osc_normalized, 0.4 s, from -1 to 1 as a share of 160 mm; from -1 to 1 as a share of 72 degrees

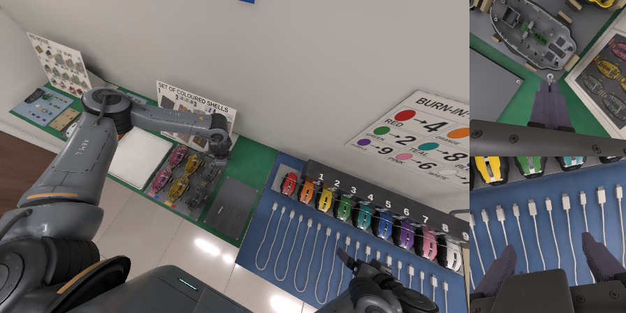R 296 -403 147, 34 1 -94, 0 -100 0, 94. L 447 199 72, 0 0 -100, 91 41 0, 2. Base. Head 25 66. Camera 214 25 793, 37 17 -91, 42 -91 0

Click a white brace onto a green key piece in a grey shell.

[0.000, 0.000, 0.000, 0.000, 0.000, 0.000, -1.00, -0.186, 0.239, -0.058, -0.005, 0.001, -0.160, 1.00, 0.000, 0.000, 0.000, 0.000, 0.000]
